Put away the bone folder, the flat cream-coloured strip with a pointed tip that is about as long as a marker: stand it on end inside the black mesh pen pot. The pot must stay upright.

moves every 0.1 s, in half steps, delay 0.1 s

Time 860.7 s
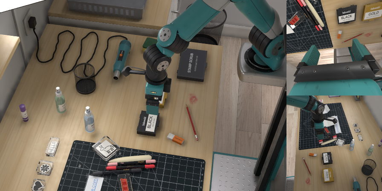C549 R512799505500600500517500599094e566699532

hold
R496502493500498500500
R489504480500496500500
R481520462500492500500
R474540448500486500500
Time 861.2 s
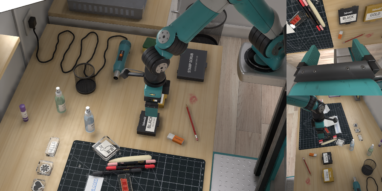C549 R510800501500600500514500599094e563702530

R469566441500484500500
R473584446500482500500
R479596456500484500500
R482602466500484500500
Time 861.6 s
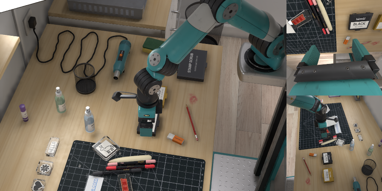C549 R504817490501600500503500600094e553714520

R485596475499484503500
R490586482499486503500
R495566491498488501500
R498544494500492500500
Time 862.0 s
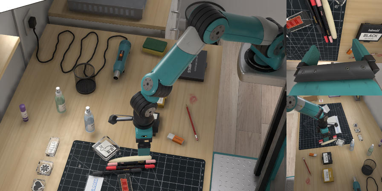C549 R502834486500600500492500600094e546726514

R500522500500494500500
hold
hold
hold
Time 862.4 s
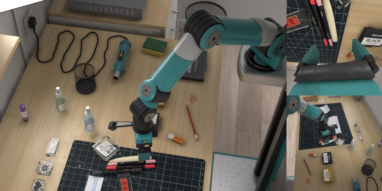C549 R502837486500600500490500599094e545728514

R500500500500502500460
R504508501500502500460
R507518502500500500460
R511534502500500500460
R513546502500500500460
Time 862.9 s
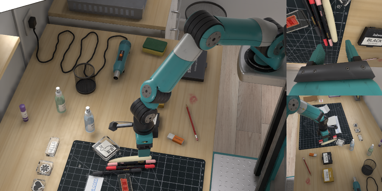C549 R503839486500600500490500600054e545730513

R513556502500500500460
R507554502500500500460
R504544501500500500473
R502528499
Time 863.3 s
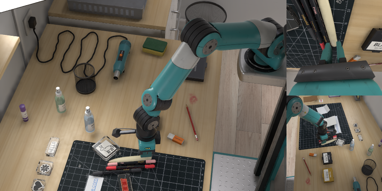C549 R505850487500600500491500600014e542737511

hold
R500504500
hold
hold
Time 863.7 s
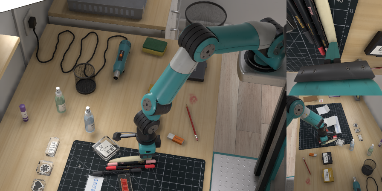C549 R505853487500600500490500600000e542738510

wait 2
R500502500
R500508500
R500512500
R500512500
R500500500
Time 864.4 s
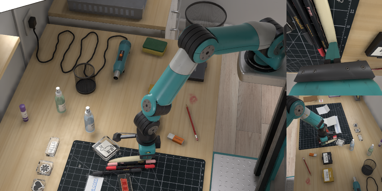C549 R505854487500600500491500600000e541739510

hold
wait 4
R501502502
R504504505500498500500
R513506513500496500500
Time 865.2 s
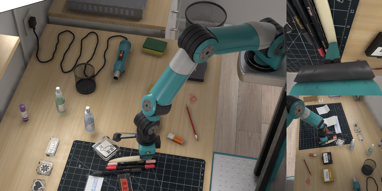C549 R505854487500600500490500599000e541739510

R522506520500494500500
R525504525500492500500
R526504527501492497500
R520506521501494497500
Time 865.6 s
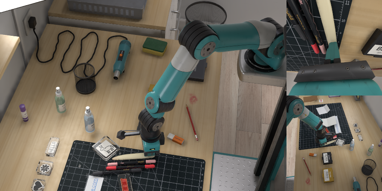C549 R509854491499600500485500599000e542736512

R513504514
R509494508
R504484505
R500484500
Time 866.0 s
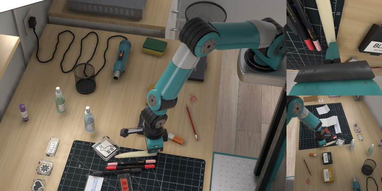C549 R511852493500600500484500599000e543734512

hold
hold
hold
R500500500500500500532
hold
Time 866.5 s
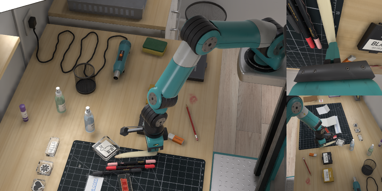C549 R511852493500600500484500599000e543733513

hold
hold
hold
R496504495500508500500
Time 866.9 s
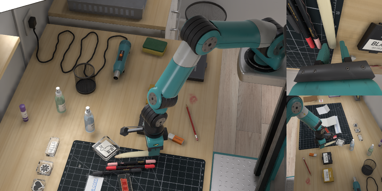C549 R511852493500600500484500599032e543733513

R493510492500516500500
R493516492
R497518497500504500500
R500514500
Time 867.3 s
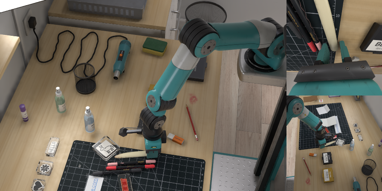C549 R510854492500600500491500600032e542736512

hold
hold
hold
R500500500500500500468
hold
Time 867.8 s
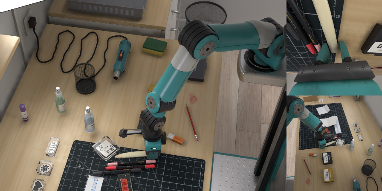C549 R510855492500600500491500600024e542736512

hold
hold
R500492500
R500478500498502501500
R496452501493510498500
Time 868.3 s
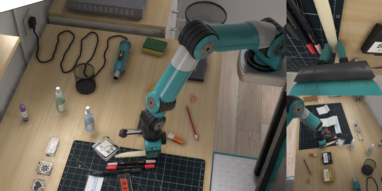C549 R510853492500600500491500600021e542735512

R491426505484522495500
R487414511475530489500
R482416517468536487500
R477424520466540488500
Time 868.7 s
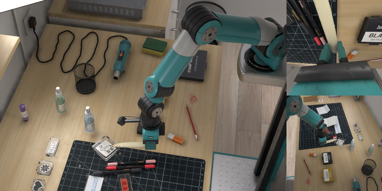C549 R508839493504599487507513599021e543723523

R473428526466542486500
R467432532466542486500
R458432539464542487500
R455434543465542489500
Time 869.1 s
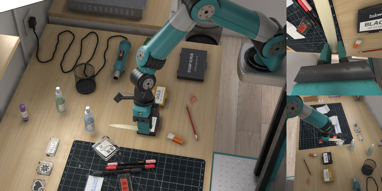C549 R502825499505592462538533586021e543717539

R447438550464542487500
R443442555466542486500
R440448560466542488500
R435448564465542489500
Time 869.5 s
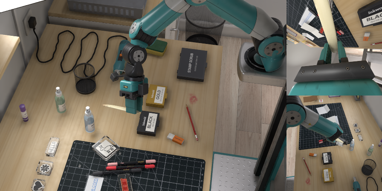C549 R491812509498580440564547561021e541717555

R432452567465542489500
R428458573464542487500
R426462576466542488500
R423466579466542488500
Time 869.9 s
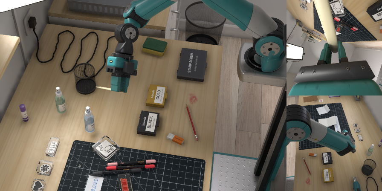C549 R477802524484564425582551526021e538723569

R423468577465542489500
R423476579465542489500
R425478578465542489500
R426482576466542488500
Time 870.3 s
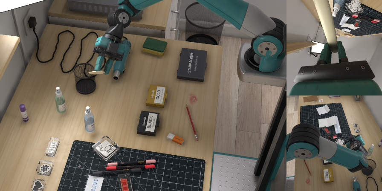C549 R462796540465548419588546489021e535733581

R429486572466542488500
R433490569466544488500
R438494565465544489500
R445498555465542489500
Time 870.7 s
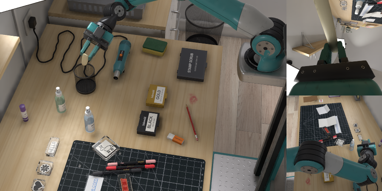C549 R448793555445532423583531454021e534743588

R451502550466544488500
R462504538468542487500
R475506525472538491500
R484508514478528492500
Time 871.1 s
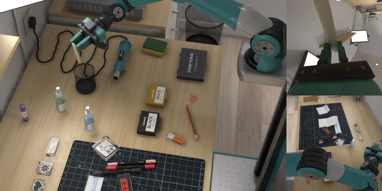C549 R439793565425520437565508425021e533744589

R492506507485520494500
R497504503492512496500
R500500500
hold
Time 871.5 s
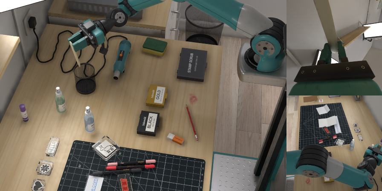C549 R437794566419517443558500418021e533743588

hold
hold
R500516500
R500536500
R500566500
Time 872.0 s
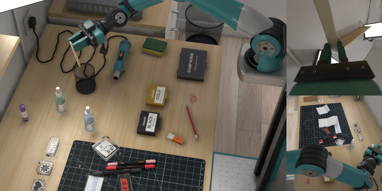C549 R438796566420518443558500418021e533745588

R500584500
R500590500
R500580500
R500564500
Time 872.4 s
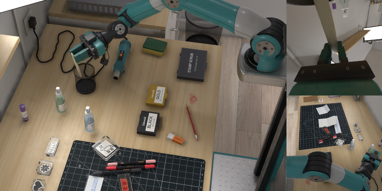C549 R437812566420517443558500418021e530759589

R502552499
R502534499
R500522500
hold
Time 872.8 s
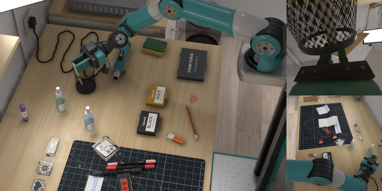C549 R438822566420517443558500418021e529766590

hold
hold
R500500500
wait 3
R500500500500500500529
hold
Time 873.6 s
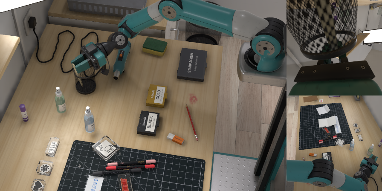C549 R437822566419517443558500418022e529766590

hold
hold
R503498501
R511494507
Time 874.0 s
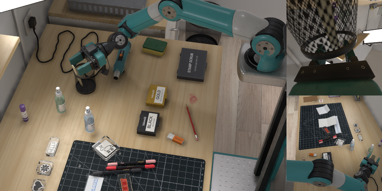C549 R438822566420517443558500418050e529766590

R522484516
R534466525
R542450530
R544438530
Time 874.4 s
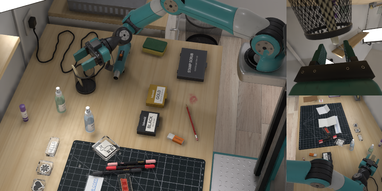C549 R444816570419517444557500418050e532757593

R541434526
R536430526
R529438522
R522452514
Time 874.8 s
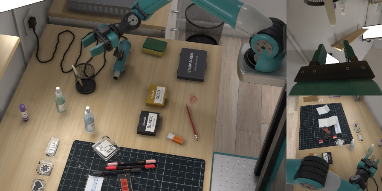C549 R451803576419517444557501418050e538744597

R513472506
hold
hold
hold
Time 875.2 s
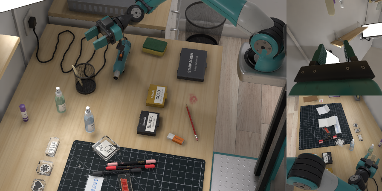C549 R453799576419517443558500418050e539740597

hold
hold
hold
hold
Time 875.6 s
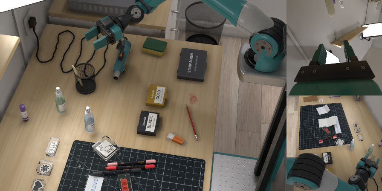C549 R453799576419517443558500418050e539740597

hold
hold
hold
hold
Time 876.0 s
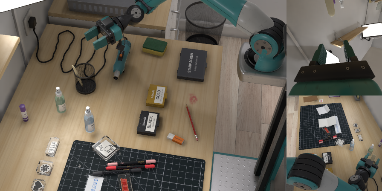C549 R453799576419517443558500418050e539740597

done
